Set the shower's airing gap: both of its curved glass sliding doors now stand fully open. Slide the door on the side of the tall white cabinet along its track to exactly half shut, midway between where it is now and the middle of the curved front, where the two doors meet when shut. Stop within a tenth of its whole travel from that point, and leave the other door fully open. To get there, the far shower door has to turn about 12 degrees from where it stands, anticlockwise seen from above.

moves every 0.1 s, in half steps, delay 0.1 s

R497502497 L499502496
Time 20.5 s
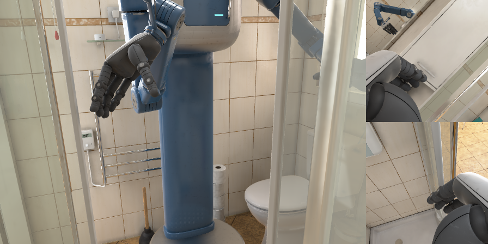C516 R464530415506575434406526521137t521485675i530648677m506649678r482650673l460647646e460552526 L615521440415505448450520584136t521515675i530352677m506351678r482350673l460353646e661501599

R508506492500496500500t500503501i500497501m500496500r500496500l500497501e494500500
R524510484499490501500t500507501i500493501m500493500r500493500l500495503e487500496
R544516476497484503500t500510501i500490501m500490500r500490500l500493504e489500497 L497500497
R559518469496478504500t500511500i500490500m500490500r500490500
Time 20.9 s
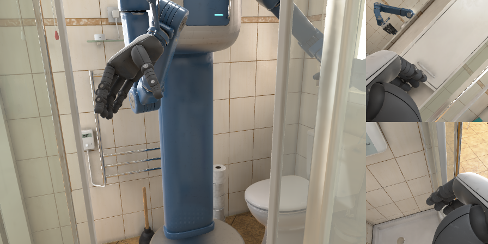C516 R466530413508574434405526518136t521488676i530645678m506645678r482646673l460644647e458552525 L615522439415505448450520584136t521515675i530352677m506351678r482350673l460353646e661502599

R572520462496474504500t500510500i500491500m500489500r500490500l501494503
R579522458494470506500t500510500i500490500m500489500r500490500l501494503
R583524453494468506500t500510500i500490500m500489500r500489500l500492503
R583524453494468506500t500511500i500489500m500489500r500489500l500491503e486502472
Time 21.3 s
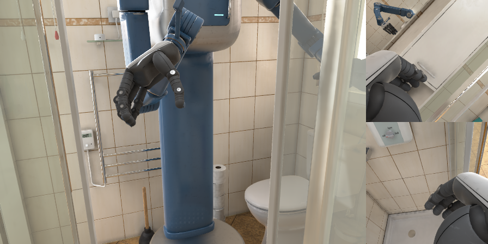C516 R482534406516573433402522500109t521502677i530631678m506631678r482632673l461636651e456552523 L615521440415505448450520584136t521515675i530352677m506351678r482350673l460353646e661501599

R582524452494470506500t500511500i500490500m500489500r500489500l500493503e477502458
R581522450494470506500t500511500i500489500m500489500r500489500l500493502e486500455
R581520448496470504500t500510500i500489500m500490500r500489500l500491501e499498456
R581520445496470507500t500508500i500496500m500495500r500495500l500490500
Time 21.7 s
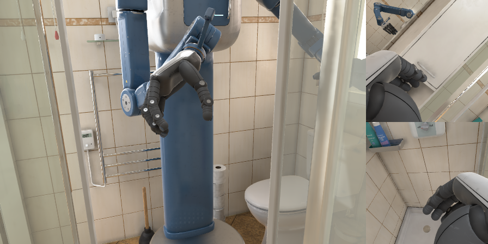C516 R500539397526572435404516478081t521515677i530617678m506617678r482618673l461626655e453553515 L615521439415505448450520584136t521515675i530352677m506351678r482350673l460353646e661502600

R581520442496470507500t500502500i500496500m500496500r500496500l500491499
R579518441496472507500t500502500l500497500
R576516438499472507500t500502500i500497500l500498500
R572512433499474507500t501512499i500492499m500496499l500499500
